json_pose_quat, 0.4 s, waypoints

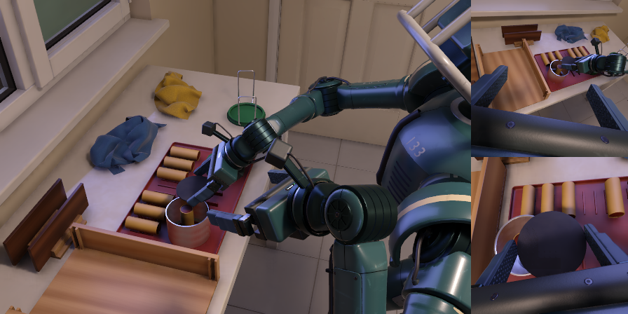R 552 -16 913, 66 17 -73, 24 -97 0, 92. L 347 259 1188, 75 -44 -50, -49 -87 4, 110. Base. Camera 202 749 1669, 25 -74 -62, -95 -32 0
{"right": {"position": [0.552, -0.016, 0.913], "rotation": [0.046, -0.924, -0.112, -0.363], "gripper": 0.092}, "left": {"position": [0.347, 0.259, 1.188], "rotation": [0.141, 0.840, -0.208, 0.481], "gripper": 0.110}, "base": [0.000, 0.000, 0.000]}

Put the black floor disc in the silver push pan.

{"right": {"position": [0.555, 0.031, 0.905], "gripper": 0.082}}
